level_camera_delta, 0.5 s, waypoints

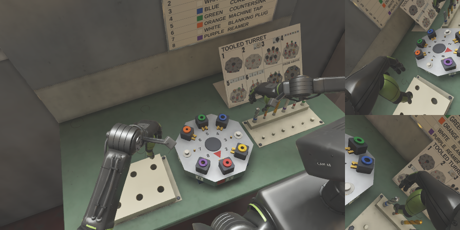R 286 781 656, -5 100 7, -57 -9 82, 43, tips 15 18 125, 24 76 126, 6 75 125, -10 40 66, -21 39 59. L -121 652 405, 0 100 0, -18 0 -98, 58, tips 15 -10 125, 24 -83 126, 6 -83 125, -10 -40 66, -21 -40 59. Base. Camera 929, -7 78 63, 100 10 0

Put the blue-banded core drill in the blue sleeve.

R502539500500500499500t500500500i500501500m500500500r500500500l500500500 L499500500500500500499t500500500i500499500m500499500r500500500l500500499 B500500500
